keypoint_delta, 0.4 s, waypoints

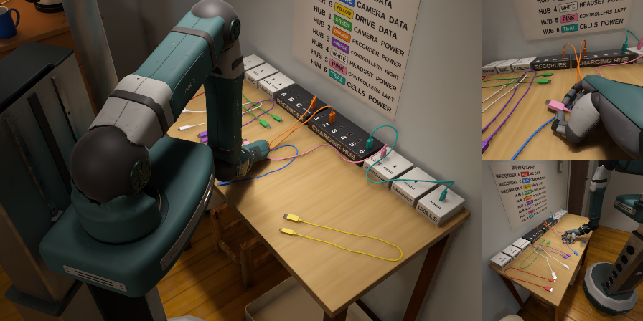R -24 899 1002, -25 67 70, 94 -1 34, 5, tips 18 33 106, 19 62 107, 6 45 64. Base. Camera 897, -3 68 73, 100 5 0

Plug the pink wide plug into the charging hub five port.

R499509492506486516498487511t500504498i501496498m500500500 B500500500
